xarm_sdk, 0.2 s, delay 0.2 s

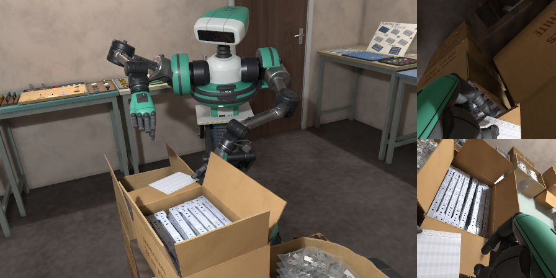R 620 -303 1066, 1 1 -100, 98 18 1, 7, tips 15 31 125, 15 62 125, 6 44 74, -10 40 66, -22 39 59. L 641 -171 897, 33 -92 -21, 7 -19 98, 6, tips 15 -31 124, 16 -62 125, 6 -44 74, -10 -39 65, -22 -39 59. Base. Camera 1649 -176 1483, -92 5 -40, 8 100 -5
right.set_servo_cartesian([619.7, -302.9, 1066.4, 179.3, -0.3, 100.5])
right.set_gripper_position(58)
right.move_thumb(14.9, 31.4, 124.6)
right.move_index(15.3, 62.2, 125.2)
right.move_middle(6.3, 43.7, 74.4)
right.move_ring(-9.8, 40.4, 65.7)
right.move_little(-21.6, 39.3, 59.2)
left.set_servo_cartesian([640.7, -171.2, 896.9, 101.9, 0.0, 19.9])
left.set_gripper_position(56)
left.move_thumb(14.9, -31.4, 124.4)
left.move_index(15.6, -61.7, 125.2)
left.move_middle(6.2, -43.9, 73.6)
left.move_ring(-9.8, -39.3, 65.0)
left.move_little(-21.6, -39.3, 59.3)
base.move(0.0, 0.0, 0.0)

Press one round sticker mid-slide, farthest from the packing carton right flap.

right.set_servo_cartesian([619.7, -303.0, 1066.4, 179.3, -0.3, 100.5])
right.set_gripper_position(60)
right.move_thumb(15.0, 31.3, 124.6)
right.move_index(15.0, 62.6, 125.4)
right.move_middle(6.6, 43.6, 73.7)
right.move_ring(-9.8, 40.4, 65.8)
right.move_little(-21.1, 39.0, 58.4)
left.set_servo_cartesian([638.1, -169.0, 896.3, 94.6, -0.1, 23.6])
left.set_gripper_position(57)
left.move_thumb(14.9, -32.2, 124.6)
left.move_index(15.5, -61.5, 125.2)
left.move_middle(6.1, -43.9, 73.7)
left.move_ring(-9.8, -40.2, 65.9)
left.move_little(-21.5, -39.3, 59.6)
